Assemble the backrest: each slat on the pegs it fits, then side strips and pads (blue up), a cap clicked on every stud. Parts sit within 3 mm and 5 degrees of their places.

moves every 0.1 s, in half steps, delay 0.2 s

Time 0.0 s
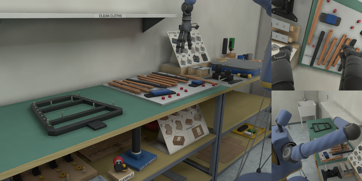C516 R584551681500600500446500416152t500408677i515590678m485590678e676433730

R501498498
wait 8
R501496496t500501500i500499500m500499500
R506496490t500509500i500491500m500491500
R514498482t500512500i500488500m500488500
R519498477t500511499i500489499m500489499
R521496476t500508499i500490499m500490499
R516496482t500507500i500489500m500489500
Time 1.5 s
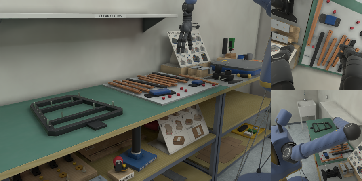C516 R585551680500600500446500416143t500416677i515582679m485582679e676433730

R511498485t500506500i500488500m500488500
R506498490t500506500i500488500m500488500
Rt500507500i500488500m500488500
Rt500508500i500488500m500488500
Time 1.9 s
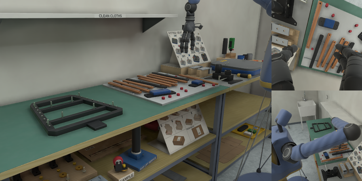C516 R588551676500600500446500416120t500426677i515568678m485568678e677432730

Rt500508500i500488500m500488500
Rt500509500i500488499m500488499
Rt500509500i500488493m500488493
R501496496t500510500i500488488m500488488
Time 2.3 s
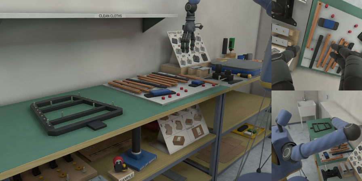C516 R589551676500600500446500416096t500435677i515554678m485554678e677433730

R500494494t500510500i500487484m500487484
Rt500510498i500489488m500489488
Rt500511491i500490494m500490494
R501498498t500512486i500492498m500492498
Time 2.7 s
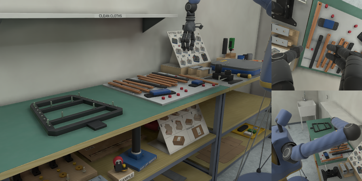C516 R589550675500600500446500416068t500446677i515537666m485537666e677432730

Rt500512485
Rt500511490
Rt500509495i500499500m500499500
Rt500507498
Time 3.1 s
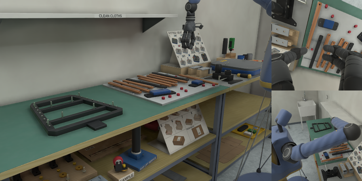C516 R589550675500600500446500416042t500462664i515527660m485527660e677432730

Rt500498503e499496502
Rt500500501i500496499m500496499
Rt500503500i500499500m500499500e495496505
R501500498i500501500m500501500
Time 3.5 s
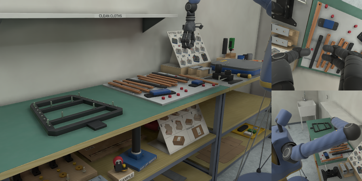C516 R589550675500600500446500416033t500470659i515526660m485526660e677432730

Rt500503499e495496505
Ri500501500m500501500e493494506
Re492492508
R501500496e492494508
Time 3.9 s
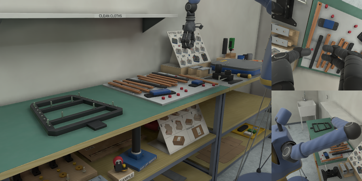C516 R589551676500600500446500416030t500473659i515525660m485525660e676430731

Re492492508
Re492490508
Re492490508
Re490490509
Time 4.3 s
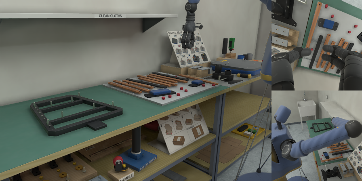C516 R589551675500600500446500416030t500473659i515526660m485526660e674427732

Re490490509
Re490488509
Re488488509
Re488486509
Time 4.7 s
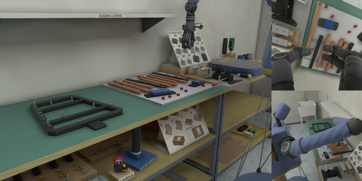C516 R589550676500600500446500416030t500473659i515526660m485526660e671424733

Re488488509
Re487488507
Re489488507
R501498496e489490507
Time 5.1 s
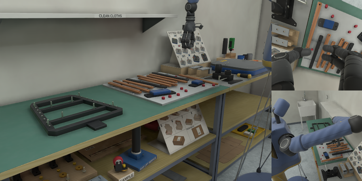C516 R589551676500600500446500416030t500473659i515526660m485526660e668420734

Re490490509
Re489488507
Re489490507
Re489490507
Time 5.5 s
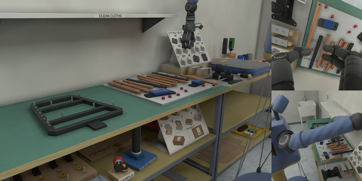C516 R589551675500600500446500416030t500473659i515526660m485526660e665417735

Re489488507
Re489490507
Re491490506
Re491490506
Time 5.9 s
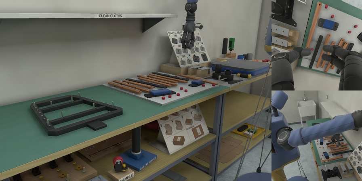C516 R589551675500600500446500416030t500473659i515526660m485526660e662413735

Re491490506
R501496496e491490504
Re491492504
Re491490504
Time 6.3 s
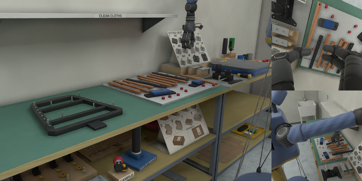C516 R589551676500600500446500416030t500473659i515526660m485526660e659410736

Re491490504
Re491490504
Re491490504
Re490488502
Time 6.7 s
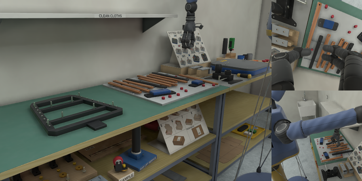C516 R589551675500600500446500416030t500473659i515526660m485526660e657407736

R501496498e492490502
Re495492503
Re495492503
Re495490503
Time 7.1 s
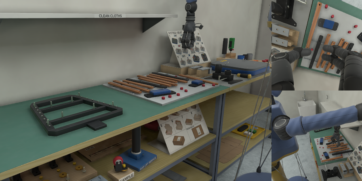C516 R589551675500600500446500416030t500473659i515526660m485526660e654404736

Re494494501
Re497496503
Re497496503
hold
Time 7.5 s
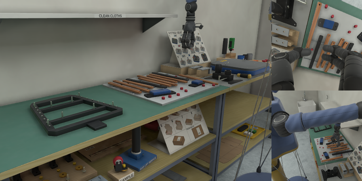C516 R589551676500600500446500416030t500473659i515526660m485526660e652401736

Re498496500
R501494496e498496500
Re498496500
Re500500502
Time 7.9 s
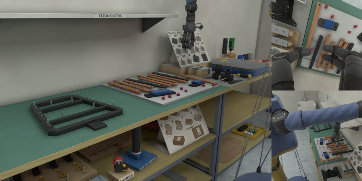C516 R589551675500600500446500416030t500473659i515526660m485526660e651400736

Re503502503
hold
Re503500503
hold
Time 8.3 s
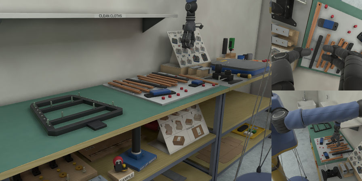C516 R589550675500600500446500416030t500473659i515526660m485526660e650399736

hold
hold
hold
R512496491e513522511
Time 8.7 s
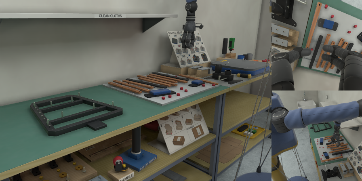C516 R589550675500600500446500416030t500473659i515526660m485526660e650399736

R528496481e523540519
R544498470
R555498463
R552496462
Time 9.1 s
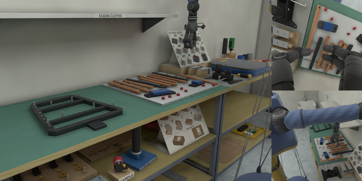C516 R593550673500600500446500416030t500473659i515526660m485526660e652403738

R545496468
R533498475
R523498484
R512498491
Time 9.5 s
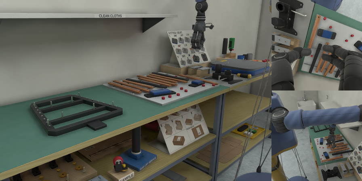C516 R604550666499600500446500416030t500473659i515526660m485526660e655405740

hold
hold
hold
B500501500
B502505501
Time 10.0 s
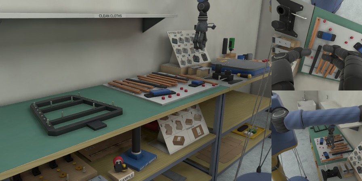C516 R606550665500600500446500416030t500473659i515526660m485526660e655406740

B504511502
B505517503
B507523505
B509529506
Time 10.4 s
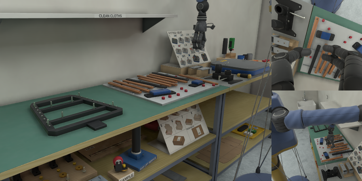C516 R603550662500600500447500415030t500473659i515526660m485526660e652406738

B511534507
B512539508
B514544508
B515548509
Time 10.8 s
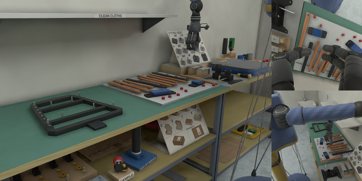C516 R589550651500600500448500414030t500473659i515526660m485526660e639406728

B516552510
B517556511
B519559512
B520562513
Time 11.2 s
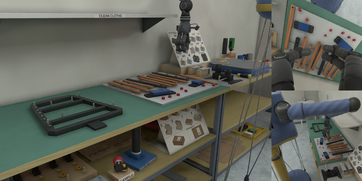C516 R570550632500600500451500413030t500473659i515526660m485526660e618406712

B520565513
B520567513
B521568513
B521569514
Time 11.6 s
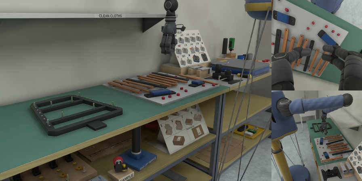C516 R545550608500600500454500411030t500473659i515526660m485526660e591406690

B521569514
B522569514
B522568513
B521567513
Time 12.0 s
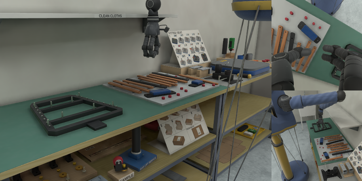C516 R519550580500600500458500409030t500473659i515526660m485526660e561406664

B520566513
B519564513
B519561512
B518557511
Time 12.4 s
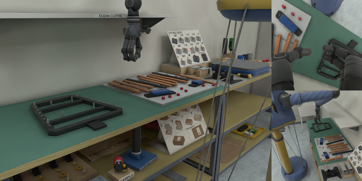C516 R495550552500600500462500408030t500473659i515526660m485526660e534406638

B517554510
B516550510
B514546509
B512541508
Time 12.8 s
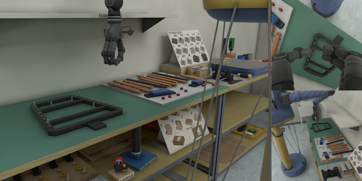C516 R475550528500600500465500406030t500473659i515526660m485526660e511406614

B511536507
B510531507
B508526505
B507520504
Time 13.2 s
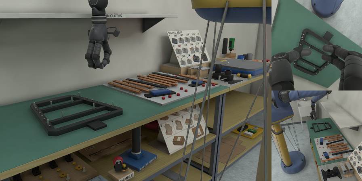C516 R462550510500600500467500406030t500473659i515526660m485526660e495406597

B505514503
B502508502
hold
hold
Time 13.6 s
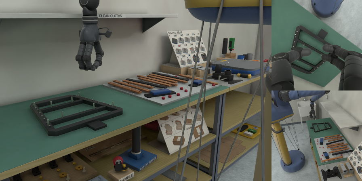C516 R456550502500600500468500405030t500473659i515526660m485526660e487406588

hold
hold
hold
R500498496 E497500
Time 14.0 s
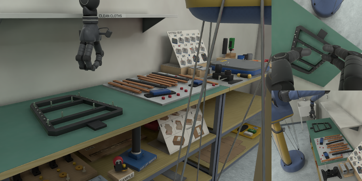C516 R456550502500600500468500405030t500473659i515526660m485526660e486406587

E480501
E451503
E418506
E388508
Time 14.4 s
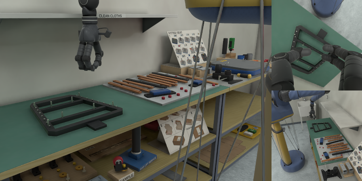C516 R456550502500600500468500405030t500473659i515526660m485526660e486406587

E367510
E358510
E360510
E375509
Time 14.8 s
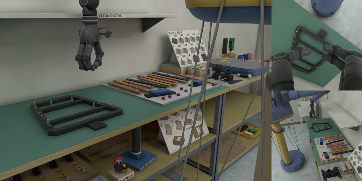C516 R456550502500600500468500405030t500473659i515526660m485526660e486406587

E400507
E434504
hold
hold
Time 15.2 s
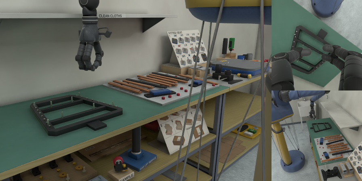C516 R456550502500600500468500405030t500473659i515526660m485526660e486406587

hold
hold
hold
hold
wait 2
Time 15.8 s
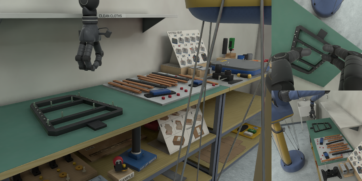C516 R456550502500600500468500405030t500473659i515526660m485526660e486406587

R502498496
R501498494
R502498492498498499500
R502500490497498501500
R501500489497498501500
R501500489497498501500
R500500487496498500500e509518509
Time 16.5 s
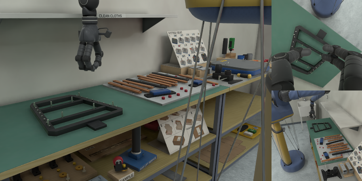C516 R456551501500600499469499405030t500473659i515526660m485526660e486406587

R501502483496498500500e513522515
R501502483496498500500e510522511
R500502480496496500500e510522511
R499502478493496501500
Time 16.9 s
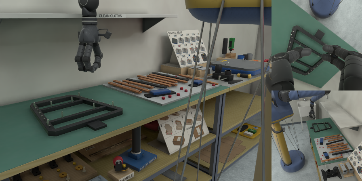C516 R456551498500600496471496404030t500473659i515526660m485526660e487409588

R499502478493496501500
R499502478493496501500
R500504476491496500500e515528516
R498502475490494502500e521534521
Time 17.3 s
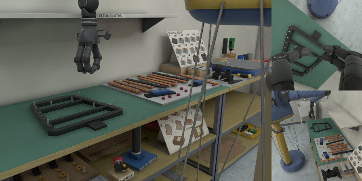C516 R456552494500600491473492404030t500473659i515526660m485526660e488413589

R498502475490494502500e520532518
R499504473490496502500e517532515
R496502472489496504500e519530515
R497502472489494504500e520534514
